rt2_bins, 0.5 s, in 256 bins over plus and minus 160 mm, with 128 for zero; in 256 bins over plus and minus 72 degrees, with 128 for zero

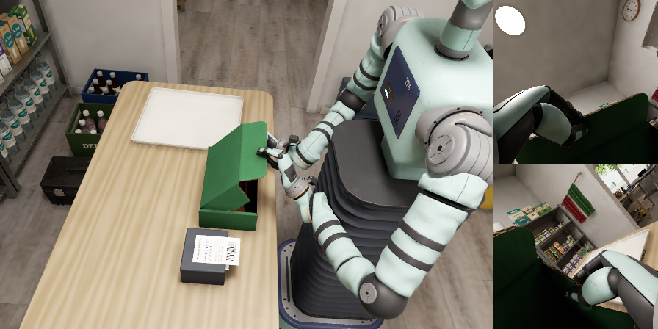R 424 -108 135, 94 33 1, 33 -94 1, 0, tips 10 35 103, 14 45 102, 3 47 105. L 369 24 221, 80 -59 -11, -14 0 -99, 0, tips 14 -30 103, 18 -40 105, 4 -39 104. Base. Camera 444 709 919, -4 -67 -74, -100 -3 8

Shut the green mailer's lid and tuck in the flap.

0 128 128 128 128 128 128 255 127 117 135 128 133 131 127 135 134 126 128 121 128 116 128 255 128 128 128 128 128 128 128 128 128 128 128 128
